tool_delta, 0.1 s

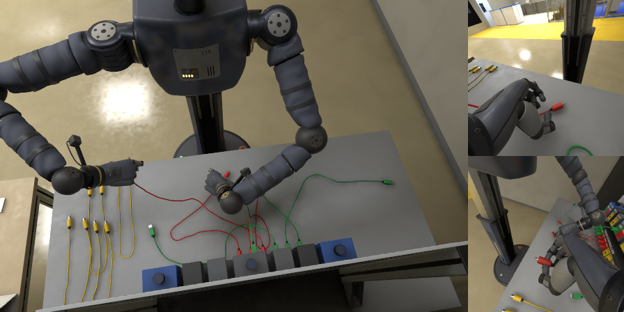R -329 891 362, -6 91 42, 99 0 15, 3, tips 17 34 106, 18 58 108, 6 45 62, -10 42 56, -22 42 51. L -30 1062 382, 25 90 35, 81 0 -59, 12, tips 18 -28 107, 18 -67 108, 6 -43 74, -10 -40 66, -21 -39 60. Base. Camera 1108, 1 91 41, 100 -1 0

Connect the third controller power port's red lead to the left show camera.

R500500500500500500497t501511495i503487492m500500500r500500500l500500500 L499498513500500500501t499500499i500500500m500500500r500500499l501500500 B500500500
